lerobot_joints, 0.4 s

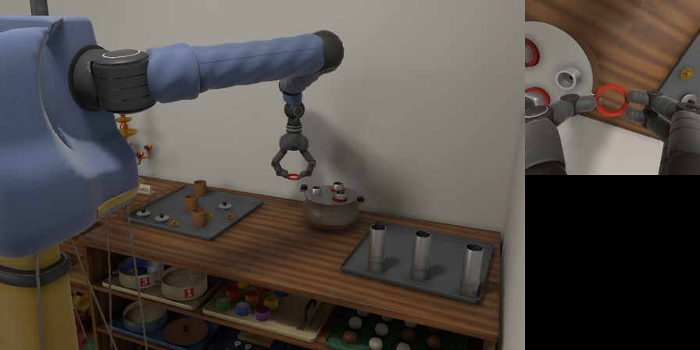R joints 97 36 -117 82 -68 9 25, 880 -316 179, 1 1 -100, -35 94 0, 44, tips 0 -36 160, 15 31 160, -15 31 160. Torso joints 824. Base. Camera -838 -1066 823, 84 43 -32, 46 -89 -1
{"j1.pos": 97.2, "j2.pos": 36.4, "j3.pos": -117.2, "j4.pos": 81.5, "j5.pos": -67.6, "j6.pos": 8.6, "j7.pos": 24.8, "grip.pos": 29, "thumb_x.pos": 0.0, "thumb_y.pos": -36.0, "thumb_z.pos": 159.9, "index_x.pos": 15.2, "index_y.pos": 30.6, "index_z.pos": 160.1, "middle_x.pos": -15.2, "middle_y.pos": 30.8, "middle_z.pos": 160.0, "t1.pos": 824.3, "forward.pos": 0.0, "left.pos": 0.0, "turn_left.pos": 0.0}

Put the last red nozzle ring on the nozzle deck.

{"j1.pos": 97.8, "j2.pos": 39.8, "j3.pos": -119.6, "j4.pos": 77.0, "j5.pos": -66.8, "j6.pos": 10.3, "j7.pos": 16.7, "grip.pos": 19, "thumb_x.pos": 0.0, "thumb_y.pos": -30.9, "thumb_z.pos": 158.3, "index_x.pos": 15.2, "index_y.pos": 26.1, "index_z.pos": 158.8, "middle_x.pos": -15.2, "middle_y.pos": 27.2, "middle_z.pos": 158.9, "t1.pos": 823.4, "forward.pos": 0.0, "left.pos": 0.0, "turn_left.pos": 0.0}
